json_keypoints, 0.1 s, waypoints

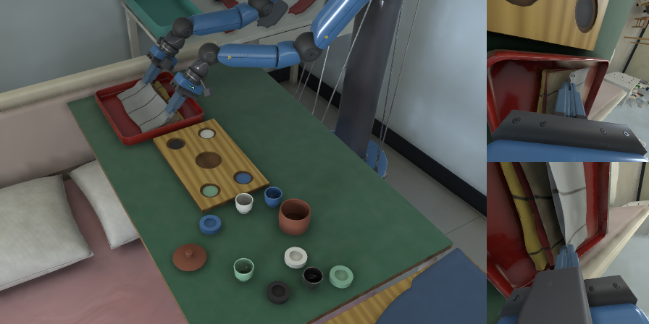R 729 -142 49, 67 6 -74, 74 7 67, 3. L 711 57 50, 67 6 -74, 74 7 67, 3. Base. Camera 1101 1423 1097, -32 -67 -67, -91 42 2
{"right": {"points": [648.9, -150.1, 137.6, 720.8, -143.2, 41.1, 737.4, -141.5, 56.3]}, "left": {"points": [630.5, 49.3, 138.9, 719.2, 57.6, 57.8, 702.6, 56.0, 42.6]}, "base": [0.0, 0.0, 0.000]}

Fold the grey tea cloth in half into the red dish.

{"right": {"points": [648.1, -149.8, 136.8, 719.8, -142.9, 40.2, 736.5, -141.2, 55.4]}, "left": {"points": [630.3, 49.2, 138.6, 719.2, 57.7, 57.7, 702.2, 56.0, 42.1]}, "base": [0.1, 0.3, 0.001]}
